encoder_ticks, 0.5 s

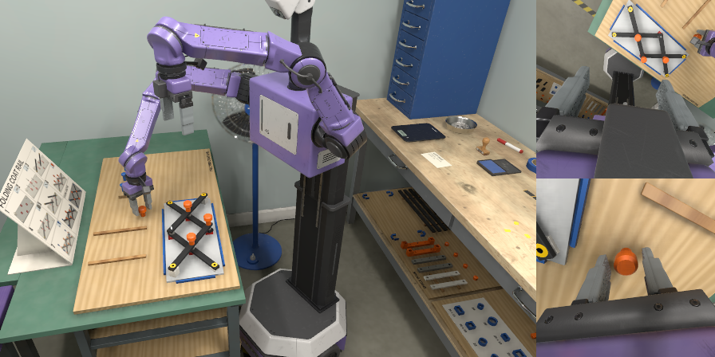R joints 108 37 36 87 95 58 -79, 536 -274 49, 0 0 -100, 99 16 0, 44. L joints 152 -2 32 56 29 -122 70, 521 75 529, 0 0 -100, 0 -100 0, 94. Torso joints 821. Base. Camera 948 993 1001, -52 -66 -54, -79 61 2
3272,2465,2462,3042,3133,2710,1154,44,3777,2027,2414,2687,2376,660,2842,94,821,0,0,2048

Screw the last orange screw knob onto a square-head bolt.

3271,2465,2462,3042,3132,2707,1156,0,3777,2027,2414,2687,2376,659,2842,94,821,0,0,2048
